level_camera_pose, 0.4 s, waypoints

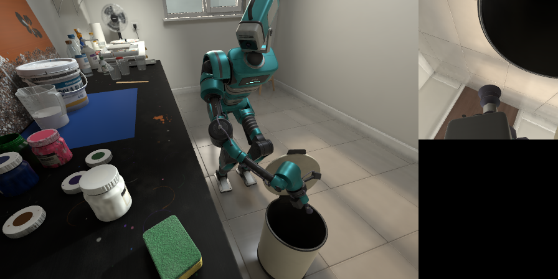R 350 632 421, 51 82 -28, -42 51 75, 40. Camera 1106, -2 57 82, 100 4 0
R588658355551582472458551575040

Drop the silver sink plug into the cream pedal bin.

R588657355551582472458551575040
